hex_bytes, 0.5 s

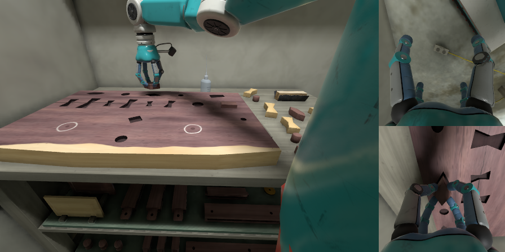R -142 152 587, 1 100 1, -79 2 -61, 28, tips 0 -19 123, 22 0 123, 0 22 123, -20 0 123. L -205 661 -406, 0 100 0, 62 0 79, 126, tips 0 73 123, 73 0 123, 0 -73 123, -73 0 123. Base. Head -52 30. Camera 1040, 0 50 86, 100 0 0

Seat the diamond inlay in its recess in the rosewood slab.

8237F08F58127E57C0E6D800800800800800800800800800800800800800800800800800800000800800800800800800800800800800800800800800800800800
